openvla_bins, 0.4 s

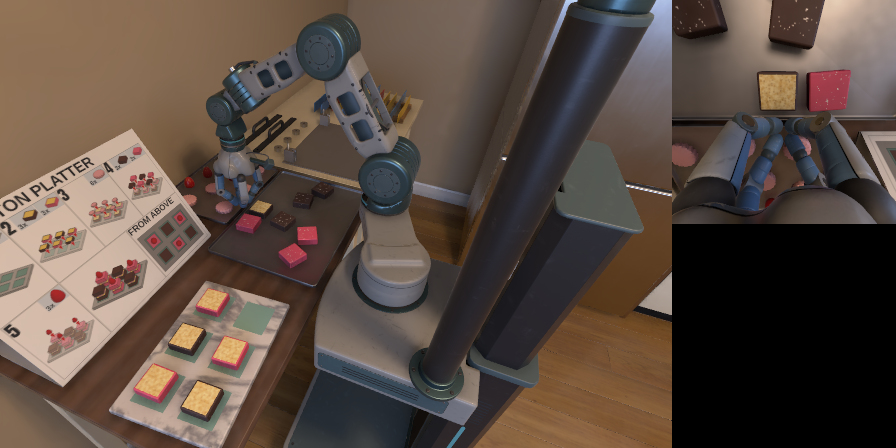R -258 -69 982, -5 76 65, -91 23 -33, 12, tips 0 -16 158, 15 0 157, 0 15 157, -15 0 157. Base. Camera 645, 5 -75 -66

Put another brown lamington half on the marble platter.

128 134 132 128 128 128 19 128 128 128 128 128 128 128 128 128 128 128 128 128 128 128
